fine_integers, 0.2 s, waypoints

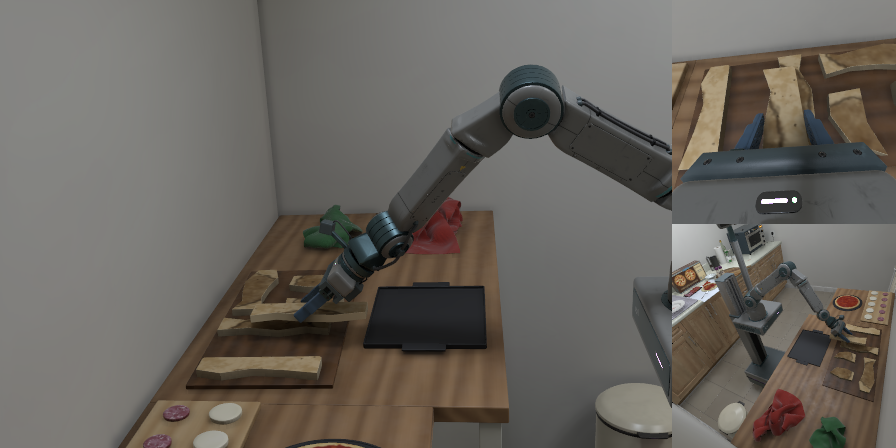R 788 -14 67, 76 0 -65, -1 -100 0, 56. Base. Camera 458 1422 707, 17 -94 -31, -99 -15 -7
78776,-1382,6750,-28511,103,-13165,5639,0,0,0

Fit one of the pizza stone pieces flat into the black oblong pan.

74440,-5184,7248,-28653,202,-13025,4637,1,0,-2
